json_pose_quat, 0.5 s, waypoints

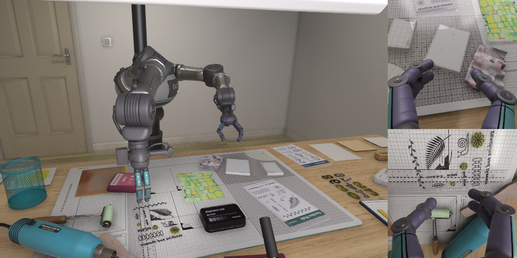R 231 -571 82, 1 -4 -100, 56 -83 4, 34, tips 0 -23 96, 8 22 96, -8 22 97. L 374 -189 76, 24 -71 -67, -95 -31 0, 40, tips 0 26 96, 8 -25 97, -8 -25 97. Camera 444 -991 369, -23 92 -31, 97 24 1
{"right": {"position": [0.231, -0.571, 0.082], "rotation": [0.020, 0.956, 0.294, 0.002], "gripper": 0.034, "thumb": [0.000, -0.023, 0.096], "index": [0.008, 0.022, 0.096], "middle": [-0.008, 0.022, 0.097]}, "left": {"position": [0.374, -0.189, 0.076], "rotation": [0.237, 0.740, -0.535, 0.331], "gripper": 0.040, "thumb": [0.000, 0.026, 0.096], "index": [0.008, -0.025, 0.097], "middle": [-0.008, -0.025, 0.097]}}

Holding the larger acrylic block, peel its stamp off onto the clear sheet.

{"done": true}
